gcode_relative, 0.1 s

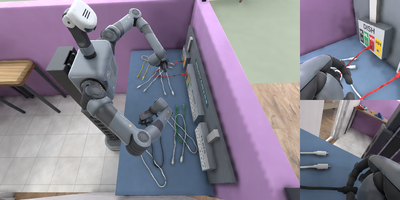R 301 -185 44, 0 -23 -97, -100 6 -1, 1, tips 16 32 107, 25 55 109, 6 44 64, -13 41 57. L 481 262 137, 39 -13 -91, -12 -99 9, 6, tips 18 -31 107, 25 -62 109, 6 -44 75, -13 -40 67. Base. Camera 368 -569 984, -3 53 -85, 100 -1 -4

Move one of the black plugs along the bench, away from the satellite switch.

T1 G91 G1 X-12.3 Y12.0 Z-7.1 A-0.2 B0.1 C2.2 S0.0
T1 M100 (ring) -0.1 1.4 -0.7
